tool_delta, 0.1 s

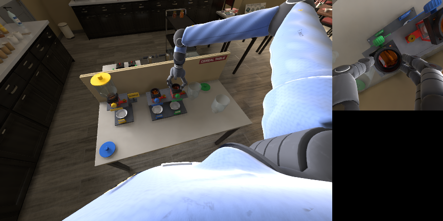R 83 646 673, -1 100 0, -93 -1 35, 67, tips 0 -45 176, 15 45 178, -15 43 177. Base. Head -15 56. Camera 930, 0 83 56, 100 0 0

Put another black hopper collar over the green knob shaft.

R499499504500500500485t500523495i500481497m500483497 B500500500
